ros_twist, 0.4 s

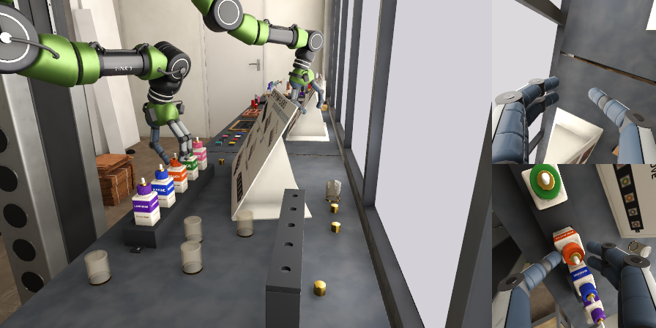R 212 59 128, 24 -6 -97, 94 -23 25, 34, tips 0 -26 146, 12 25 147, -12 25 147. L 554 559 180, 34 -1 -94, -93 -17 -34, 40, tips 0 29 146, 12 -28 147, -12 -28 147. Base. Camera 550 -711 377, -18 93 -32, 98 18 -2

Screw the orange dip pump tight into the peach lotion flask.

right_twist: {linear: {x: -0.002, y: -0.003, z: -0.005}, angular: {x: -0.01, y: 0.00, z: 0.86}}
right_gripper: {position: 0.021}
right_thumb: {thumb_x: 0.000, thumb_y: 0.017, thumb_z: -0.001}
right_index: {index_x: 0.000, index_y: -0.015, index_z: -0.001}
right_middle: {middle_x: 0.000, middle_y: -0.015, middle_z: -0.001}
left_twist: {linear: {x: 0.000, y: 0.000, z: 0.000}, angular: {x: 0.00, y: 0.00, z: 0.00}}
left_gripper: {position: 0.040}
left_thumb: {thumb_x: 0.000, thumb_y: 0.000, thumb_z: 0.000}
left_index: {index_x: 0.000, index_y: 0.000, index_z: 0.000}
left_middle: {middle_x: 0.000, middle_y: 0.000, middle_z: 0.000}
cmd_vel: {linear: {x: 0.000, y: 0.000}, angular: {z: 0.000}}
